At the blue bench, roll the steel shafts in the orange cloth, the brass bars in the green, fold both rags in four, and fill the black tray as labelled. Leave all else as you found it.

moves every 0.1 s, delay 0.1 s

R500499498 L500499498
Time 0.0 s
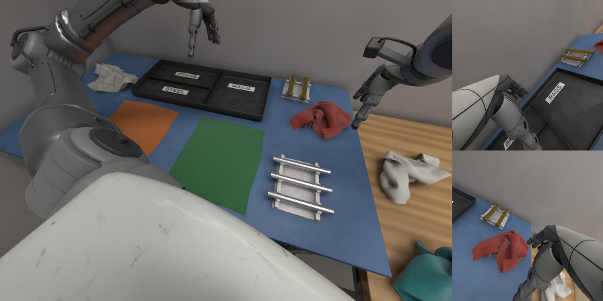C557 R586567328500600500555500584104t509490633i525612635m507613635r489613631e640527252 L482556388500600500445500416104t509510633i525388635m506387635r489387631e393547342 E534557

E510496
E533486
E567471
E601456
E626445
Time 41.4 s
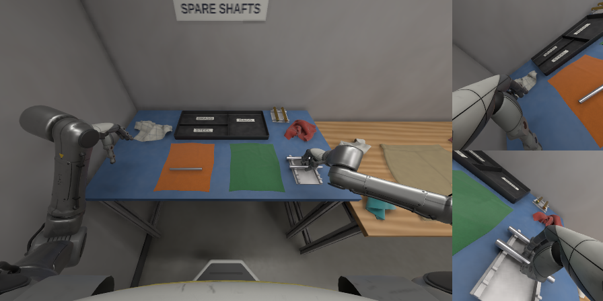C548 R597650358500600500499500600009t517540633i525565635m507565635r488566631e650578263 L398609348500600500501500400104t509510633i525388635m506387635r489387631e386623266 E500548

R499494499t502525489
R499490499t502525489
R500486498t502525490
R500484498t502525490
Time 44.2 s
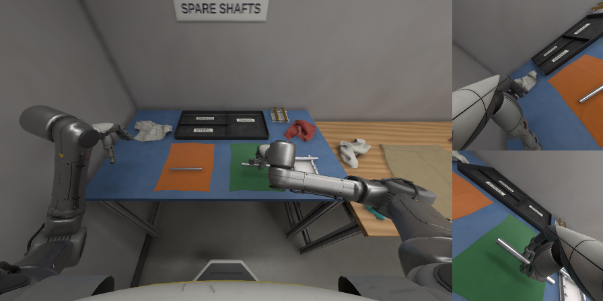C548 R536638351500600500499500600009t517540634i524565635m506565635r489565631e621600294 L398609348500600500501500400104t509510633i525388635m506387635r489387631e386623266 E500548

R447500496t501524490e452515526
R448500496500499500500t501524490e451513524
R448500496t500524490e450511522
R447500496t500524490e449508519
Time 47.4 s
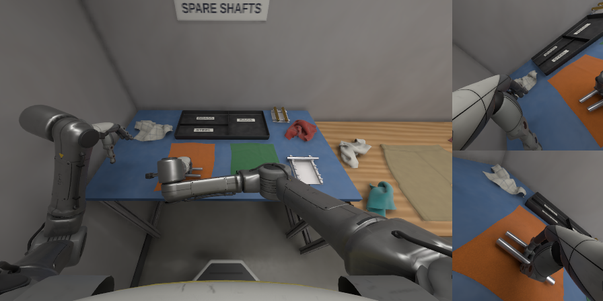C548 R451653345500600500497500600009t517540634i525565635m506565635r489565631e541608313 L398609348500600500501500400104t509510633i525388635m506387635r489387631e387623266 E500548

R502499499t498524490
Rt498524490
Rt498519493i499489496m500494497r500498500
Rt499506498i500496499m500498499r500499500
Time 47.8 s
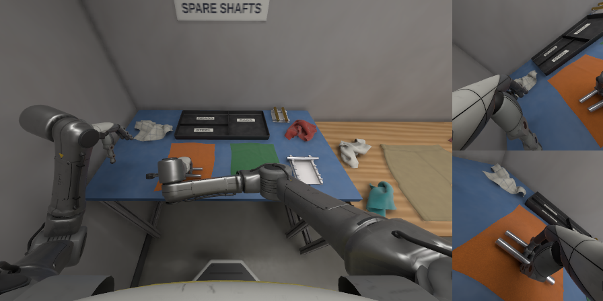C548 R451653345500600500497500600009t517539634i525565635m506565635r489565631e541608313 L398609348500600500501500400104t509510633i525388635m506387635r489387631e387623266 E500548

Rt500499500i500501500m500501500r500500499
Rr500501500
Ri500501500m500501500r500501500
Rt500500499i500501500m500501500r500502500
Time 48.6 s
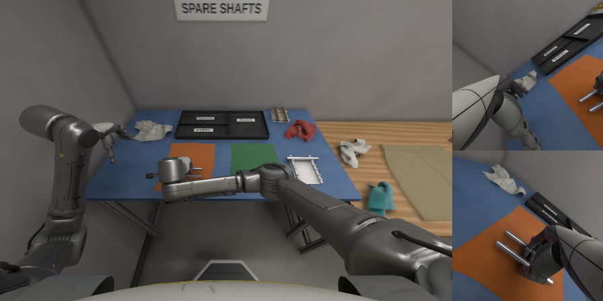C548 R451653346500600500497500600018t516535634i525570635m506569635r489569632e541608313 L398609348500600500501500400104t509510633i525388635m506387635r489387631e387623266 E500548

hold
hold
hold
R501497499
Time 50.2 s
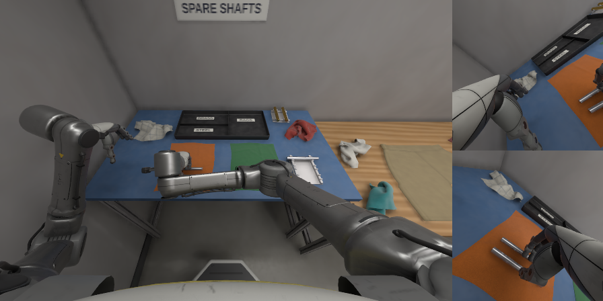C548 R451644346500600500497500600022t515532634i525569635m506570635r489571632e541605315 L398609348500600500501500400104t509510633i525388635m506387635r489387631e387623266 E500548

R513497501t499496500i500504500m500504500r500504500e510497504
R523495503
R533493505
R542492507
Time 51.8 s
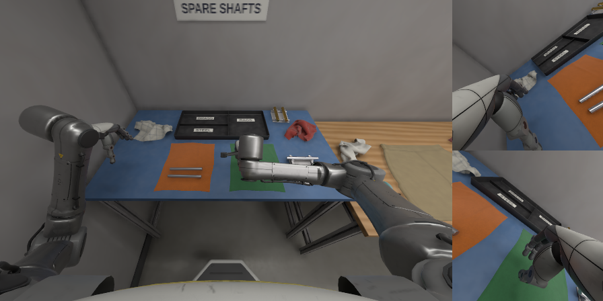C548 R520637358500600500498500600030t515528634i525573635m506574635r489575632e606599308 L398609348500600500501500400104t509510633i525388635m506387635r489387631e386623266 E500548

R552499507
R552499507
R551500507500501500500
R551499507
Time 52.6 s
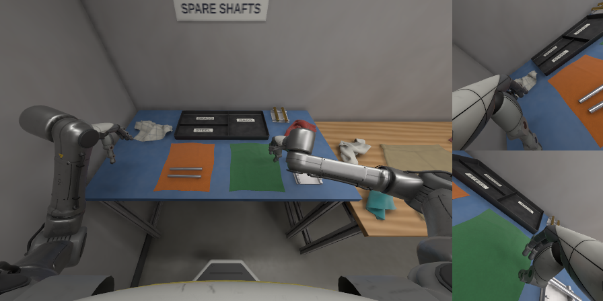C548 R562637366500600500499500600030t515528634i525573635m506574635r489575632e636584289 L398609348500600500501500400104t509510633i525388635m506387635r489387631e386623266 E500548

R551499507500501500500e521480478
R550500507e518481479
R549501506e516481481
R545504505
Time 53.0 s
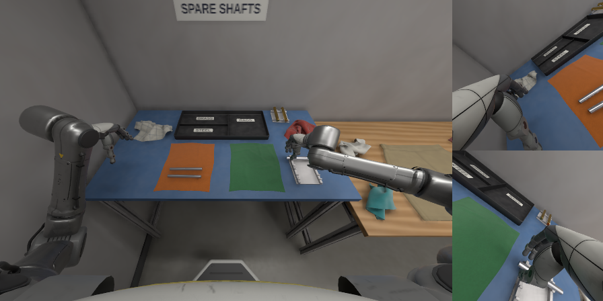C548 R582638369500600500499500600030t515528634i525573635m506574635r489575632e644576280 L398609348500600500501500400104t509510633i525388635m506387635r489387631e386623266 E500548

R540507505
R531510504
R522514503
R513516501
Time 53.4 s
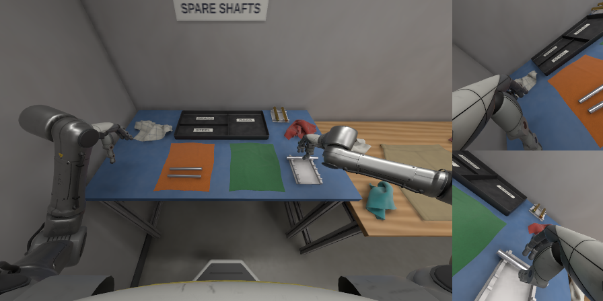C548 R595641371499600500499500600030t515528634i525573635m506574635r489575632e647573275 L398609348500600500501500400104t509510633i525388635m506387635r489387631e386623266 E500548

R507516500
R502514499
R500511499
R499507499
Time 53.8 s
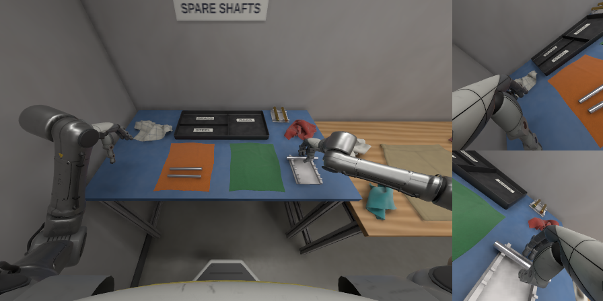C548 R597648372500600500499500600030t515528634i525573635m506574635r489575632e646577274 L398609348500600500501500400104t509510633i525388635m506387635r489387631e386623266 E500548

R500505499
R500502499
hold
hold
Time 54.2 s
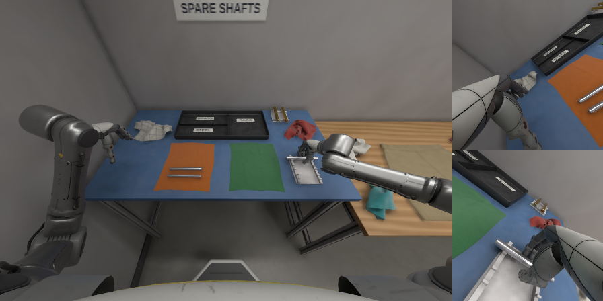C548 R597650372500600500499500600030t515528634i525573635m506574635r489575632e646578274 L398609348500600500501500400104t509510633i525388635m506387635r489387631e386623266 E500548

hold
hold
R499499499
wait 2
R499499499
hold
Rt500501500i500499500m500499500r500498500
Rt501504500i500496500m500496500r500494500
Ri500496500
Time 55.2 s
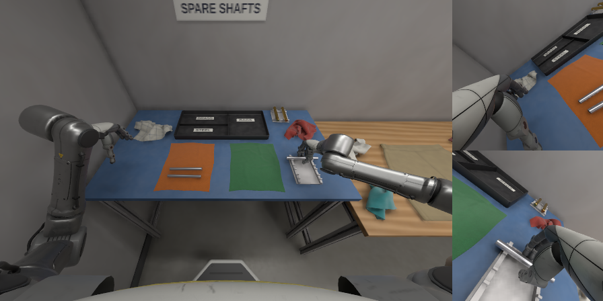C548 R597650372500600500499500600029t515528634i525573635m506573635r489573632e646578274 L398609348500600500501500400104t509510633i525388635m506387635r489387631e386623266 E500548

Rt501504500i500495500m500496500r500494500
Rt500503500i500495500m500496500r500494500
Rt500503500i500495500m500496500r500494500
Rt500503500i499500500m500496500r500499499
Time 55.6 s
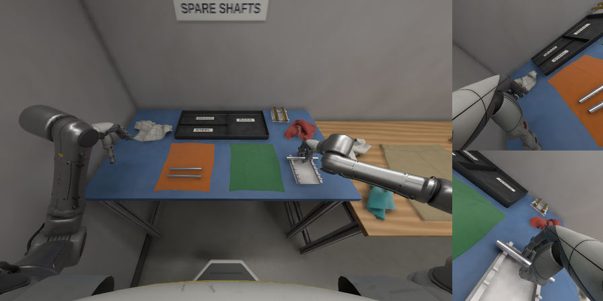C548 R597650372500600500499500600017t516533634i525566636m506567635r489566632e646578274 L398609348500600500501500400104t509510633i525388635m506387635r489387631e386623266 E500548

Rt500503500i500501500m500496500
Rt500503500m500495500
Rt500503501m501500500
Rt501504501
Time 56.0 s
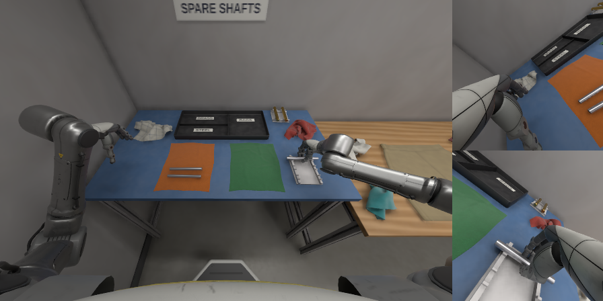C548 R597650372500600500499500600014t516536634i525567636m506565636r489567631e646578274 L398609348500600500501500400104t509510633i525388635m506387635r489387631e386623266 E500548

Rt501508497i499494498m500496498r500499500
Rt502518493i498488497m499491497r500498499
Rt503525488i498484494m499489495r500496499
Rt502525489i498486495r500496499
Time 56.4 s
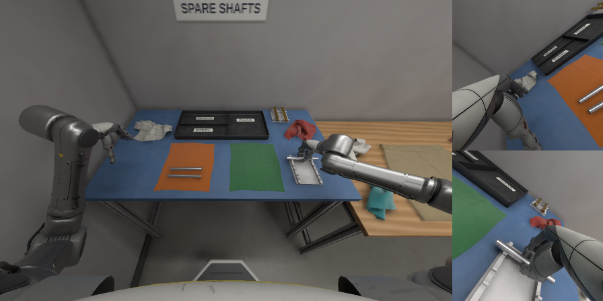C548 R597650372500600500499500600010t517539634i524565635m506565636r489566631e646578274 L398609348500600500501500400104t509510633i525388635m506387635r489387631e386623266 E500548

Rt502525490i498486495m500489496
Rt502525490
Rt502525489i499486495r500497499
Rt502525490
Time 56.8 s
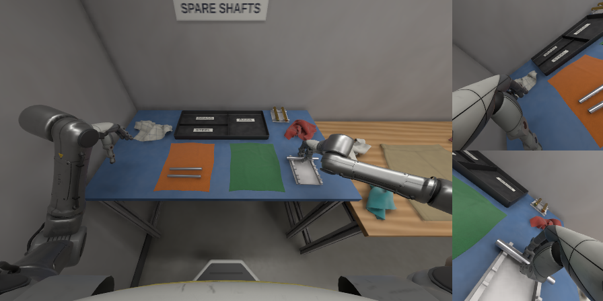C548 R597650372500600500499500600009t517539634i524564635m507564636r489565631e646578274 L398609348500600500501500400104t509510633i525388635m506387635r489387631e386623266 E500548

Rt502525490
R500496499t502525490
R500493499t502526489
R500488499t502526489
R499484499t502526489
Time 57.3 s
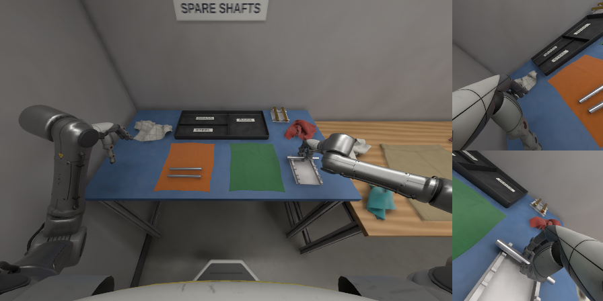C548 R597648372500600500499500600009t517539634i525564635m507564636r489565631e646577274 L398609348500600500501500400104t509510633i525388635m506387635r489387631e386623266 E500548

R499482499t502525489
R499482499t502525490
R500486499t502525490
R499491499t502525490
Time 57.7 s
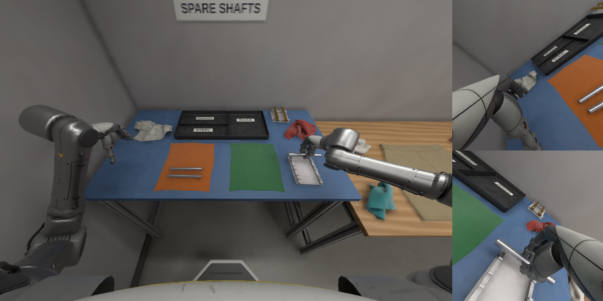C548 R597642372500600500499500600009t517539634i525564635m507564636r489565631e647573274 L398609348500600500501500400104t509510633i525388635m506387635r489387631e386623266 E500548

R499495499t502525489
Rt502526489
Rt502525489
Rt502525489
R499498498t502525489
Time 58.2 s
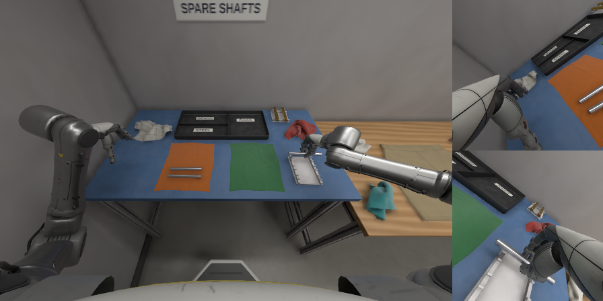C548 R597641372500600500499500600009t517539634i525564635m507564636r489565631e648573274 L398609348500600500501500400104t509510633i525388635m506387635r489387631e386623266 E500548

R495497497t502525490r500497499
R489495495t502525490i498487495
R478493491t502525489e497502506
R469492487t502525489e495505508
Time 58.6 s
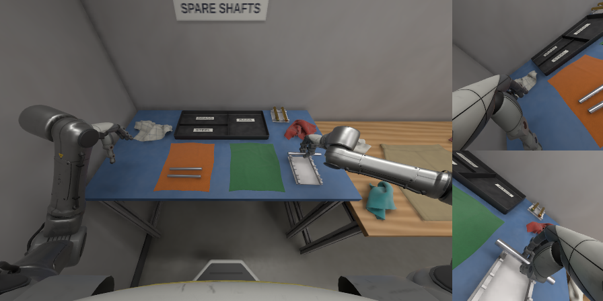C548 R595640371500600500499500600009t517539634i525564635m507564636r489565631e647573274 L398609348500600500501500400104t509510633i525388635m506387635r489387631e386623266 E500548

R460491485t502525489e492509512
R455491483t502525490
R451492484t501525490
R450495485t501525490
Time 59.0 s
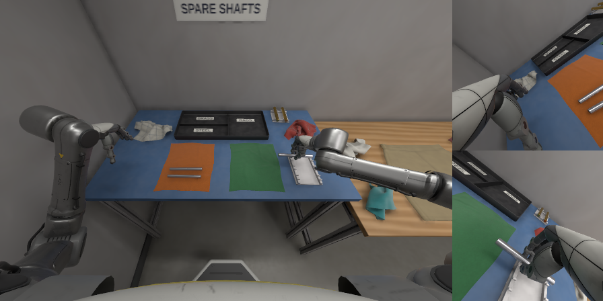C548 R578637364500600500500500600009t517539633i525564635m507564636r489565631e643578279 L398609348500600500501500400104t509510633i525388635m506387635r489387631e386623266 E500548

R449497486t501525489
R450499487t501525489e475522526
R449500487t501525489e472522527
R449500487500499500500t501525489e469523527
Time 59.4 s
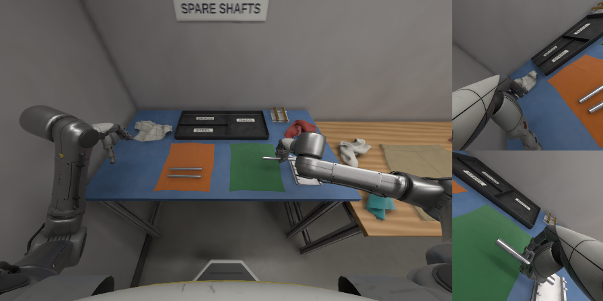C548 R560637360500600500500500600009t517539633i525564635m507564636r489565631e637586286 L398609348500600500501500400104t509510633i525388635m506387635r489387631e386623266 E500548

R449500487t501525490e466523527
R449500488t501525490e463522527
R450501487t501525490e461520526
R450500488t501525489
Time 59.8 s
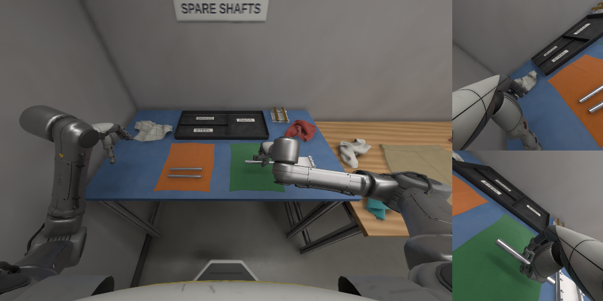C548 R537638354500600500499500600009t517539633i525564635m507564636r489565631e619597299 L398609348500600500501500400104t509510633i525388635m506387635r489387631e386623266 E500548

R450500487t501525489
R449500487500499500500t501525489
R450501487t501525490m499490495e454513520
R450500488t501525490e453510519
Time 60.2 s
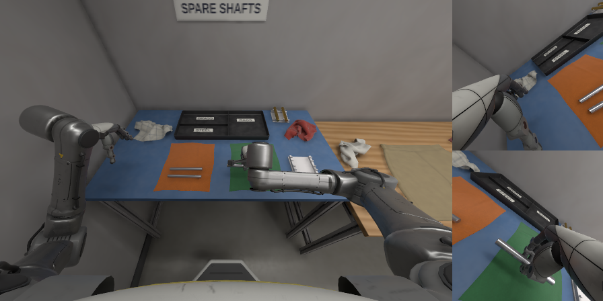C548 R519638349500600500499500600009t517539633i525564635m507564636r489565631e605603305 L398609348500600500501500400104t509510633i525388635m506387635r489387631e386623266 E500548

R450500488t501525490e452509516
R450500487t501525490e451509513
R451500487500499500500t501525490e451507510
R451499487t501525490e451506508
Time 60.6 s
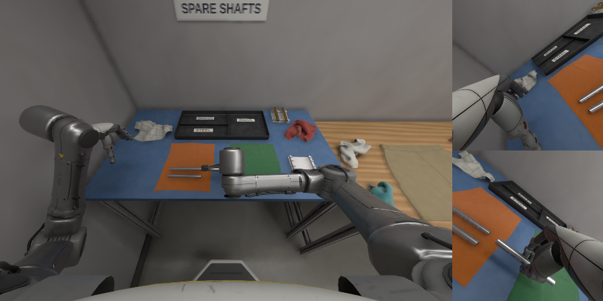C548 R496639344500600500498500600009t517539634i524564635m506563635r489564631e580608313 L398609348500600500501500400104t509510633i525388635m506387635r489387631e387623266 E500548

R451500487t501525489e451504506
R451500488t501525489e451500506
R452500488500499501500t501525490e455486513
R453501489t501525490e459472519
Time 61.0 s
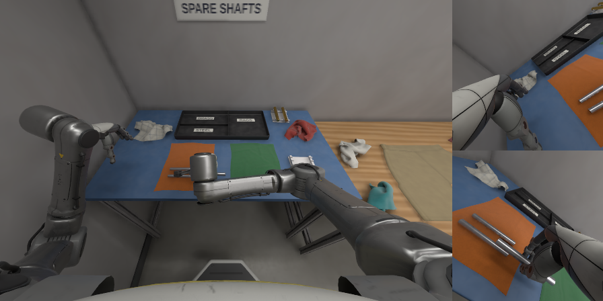C548 R475640339501600500497500600009t517539633i524564635m506563635r489564631e560607316 L398609348500600500501500400104t509510633i525388635m506387635r489387631e387623266 E500548

R458504491t500525490e462468519
R462507494t500525490e464477511
R469510497t500525490e470491502
R476512498t500525489e476499496
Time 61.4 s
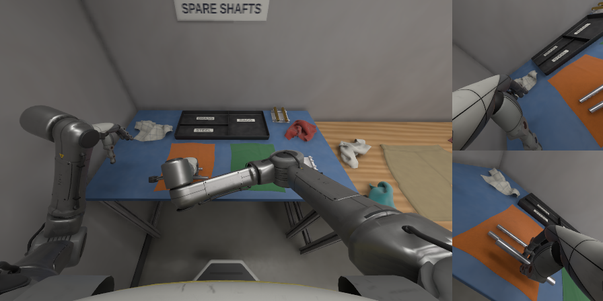C548 R458643336501600500497500600009t517539634i524564635m506563635r489564631e545599320 L398609348500600500501500400104t509510633i525388635m506387635r489387631e387623266 E500548

R484513499t500525489
R491513499t500525489
R497512500t500525490
R500511500t500525490
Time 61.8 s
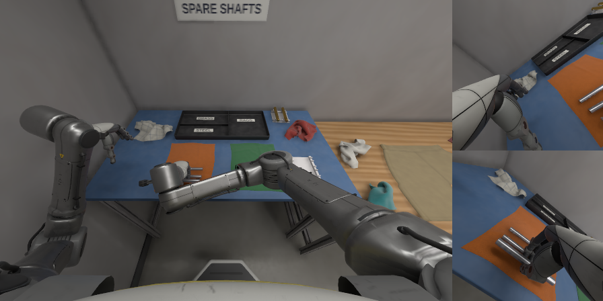C548 R451649335500600500497500600009t517539633i524564635m506563635r489564631e541600318 L398609348500600500501500400104t509510633i525388635m506387635r489387631e387623266 E500548

R501508501t500525490
R501505502t500525490
R502502503t500525490
R502500504t500525489
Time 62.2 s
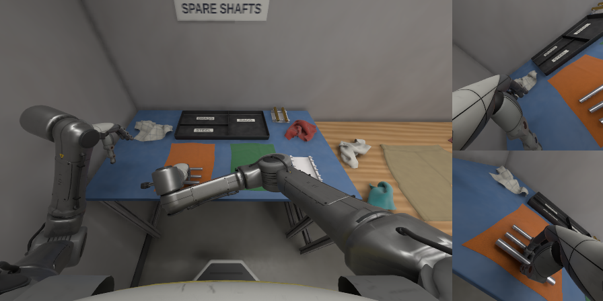C548 R451653336500600500497500600009t517538634i524564635m506563635r489564631e541601317 L398609348500600500501500400104t509510633i525388635m506387635r489387631e387623266 E500548

R502500505t500526489m500491496
R501500506t500526489
R501500505t500525489
R501500504t500525489
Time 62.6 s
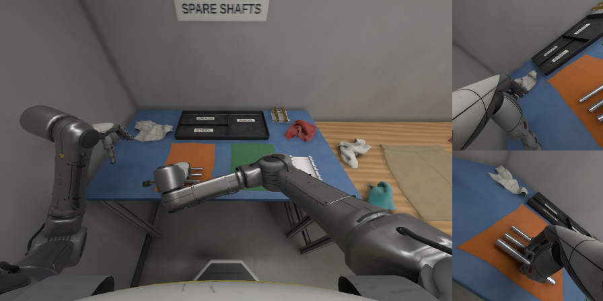C548 R451653339500600500497500600009t517539633i524564635m507563635r489564631e541601318 L398609348500600500501500400104t509510633i525388635m506387635r489387631e387623266 E500548

R501499502t500525489
R501499501t499525490
Rt499525490
Rt499525490
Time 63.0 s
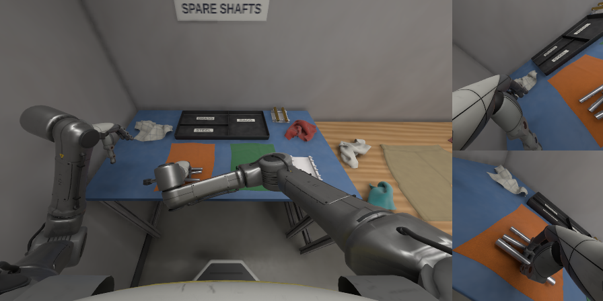C548 R451653340500600500497500600009t517539633i524564635m507563635r489564631e541601318 L398609348500600500501500400104t509510633i525388635m506387635r489387631e387623266 E500548

Rt499525490
Rt499526490
R501500499t499520493i499491497m499493497
Rt500507498i500497499m500498499r500499500
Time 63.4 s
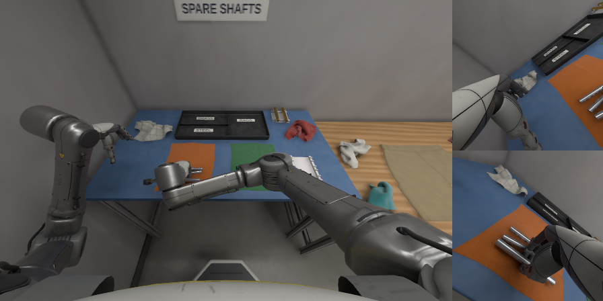C548 R451653340500600500497500600009t517538634i524564635m507563635r489564631e541601318 L398609348500600500501500400104t509510633i525388635m506387635r489387631e387623266 E500548

Rt500500499i500501500m500501500r500501500
Rt500500499
Rt500500499i500501500m500501500r500501500
Ri500501500m500501500r500502500
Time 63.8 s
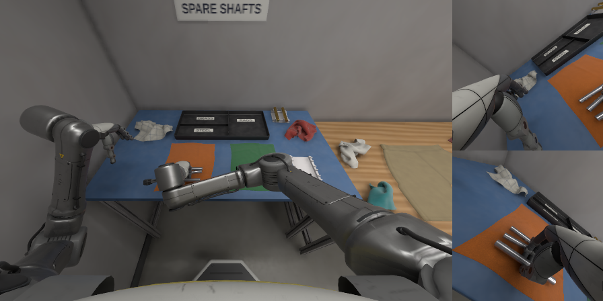C548 R451653340500600500497500600014t516535634i525566635m507564635r489565631e541601318 L398609348500600500501500400104t509510633i525388635m506387635r489387631e387623266 E500548

R501498499t500499500i500503500m500503500r500504500
Rt500497500i500504500m500505500
Ri500503500
Ri499500500
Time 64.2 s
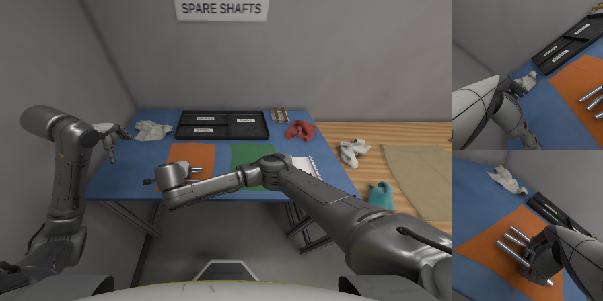C548 R451653340500600500497500600020t516533633i525570635m507568635r489569631e541601318 L398609348500600500501500400104t509510633i525388635m506387635r489387631e387623266 E500548

Ri500499500
hold
hold
hold
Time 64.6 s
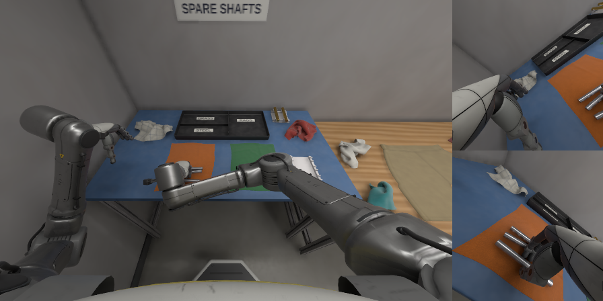C548 R451653340500600500497500600020t516533633i525569635m507569635r489569631e541601318 L398609348500600500501500400104t509510633i525388635m506387635r489387631e387623266 E500548

Rm501500500
R502500499t500501500
hold
R502500499
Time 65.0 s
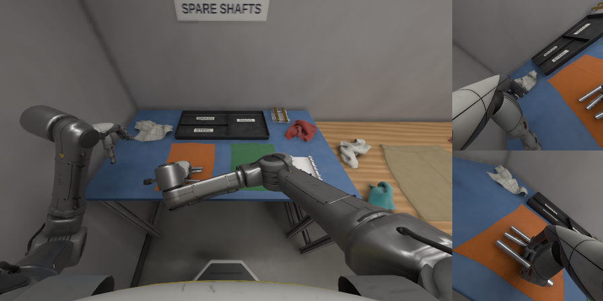C548 R451653340500600500497500600019t516533633i525569635m508569635r489569631e542601318 L398609348500600500501500400104t509510633i525388635m506387635r489387631e387623266 E500548

Rm499500500
hold
hold
hold
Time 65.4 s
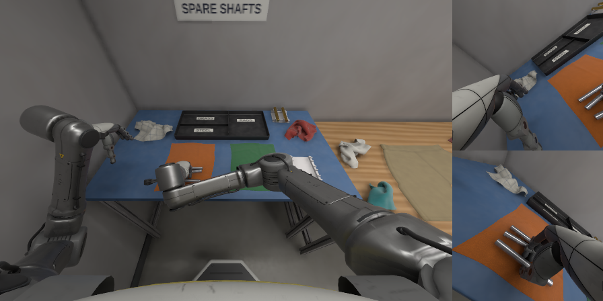C548 R451653340500600500497500600019t516533633i525569635m507569635r489569631e542601318 L398609348500600500501500400104t509510633i525388635m506387635r489387631e387623266 E500548

R501496499
R501493499t500499500m500501500e498494504
R502488499t500499501i500501500r500501500
R503484498t500498501
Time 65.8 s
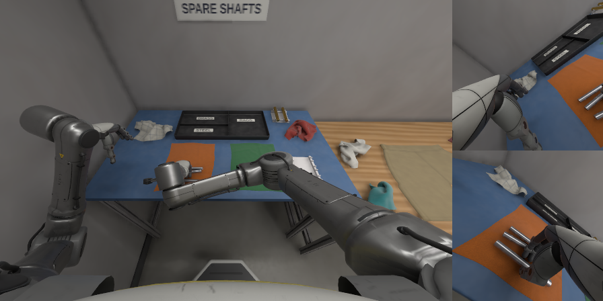C548 R451651340500600500497500600020t516533634i525569635m507569635r489569631e542599319 L398609348500600500501500400104t509510633i525388635m506387635r489387631e387623266 E500548

R509481497500501500500r500501501
R515481496
R524484495
R531487494
